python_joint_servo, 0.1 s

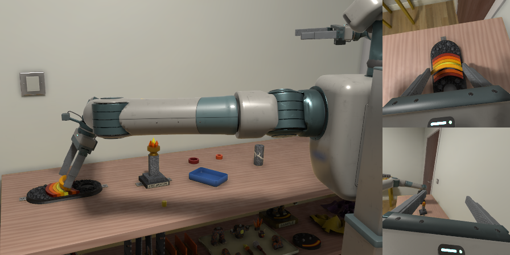R joints 83 40 -42 116 -81 45 1, 556 -9 543, 26 96 -7, 96 -26 8, 128. L joints 68 85 -76 79 -117 88 103, 434 848 55, -13 44 -89, 95 30 0, 103. Torso joints 637. Base. Camera -807 608 552, 96 -15 -25, -15 -99 2
right.servo_j([1.452, 0.699, -0.734, 2.030, -1.410, 0.789, 0.024])
right.gripper.move(0.128)
left.servo_j([1.186, 1.482, -1.319, 1.371, -2.044, 1.530, 1.805])
left.gripper.move(0.103)
torso.move(0.637)
base.move(0.000, 0.000, 0.000)

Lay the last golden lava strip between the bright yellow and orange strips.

right.servo_j([1.453, 0.698, -0.734, 2.028, -1.409, 0.790, 0.023])
left.servo_j([1.183, 1.480, -1.320, 1.368, -2.042, 1.525, 1.804])
left.gripper.move(0.095)
